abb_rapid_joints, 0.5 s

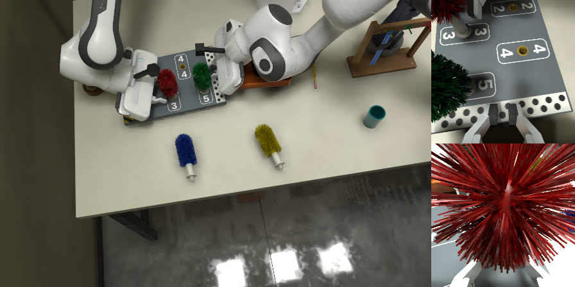R joints -48 56 40 100 3 80 42, 568 -364 56, -53 65 -54, 78 63 0, 33. L joints 79 57 -23 94 -31 -4 -120, 415 -309 41, 45 -42 -79, -68 -73 0, 14. Camera 826 150 1013, -23 -29 -93, -68 73 -6
T_ROB_R: MoveAbsJ [-47.9,55.6,40.4,99.7,3.1,79.7,41.7], vmax, fine, tool0;
T_ROB_R: g_MoveTo 33.2;
T_ROB_L: MoveAbsJ [78.6,56.6,-23.0,93.8,-31.4,-3.6,-119.6], vmax, fine, tool0;
T_ROB_L: g_MoveTo 14.3;

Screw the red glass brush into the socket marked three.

T_ROB_R: MoveAbsJ [-30.0,64.0,39.2,78.1,-19.3,105.8,24.4], vmax, fine, tool0;
T_ROB_L: MoveAbsJ [78.5,57.3,-22.9,93.4,-31.3,-3.6,-119.6], vmax, fine, tool0;
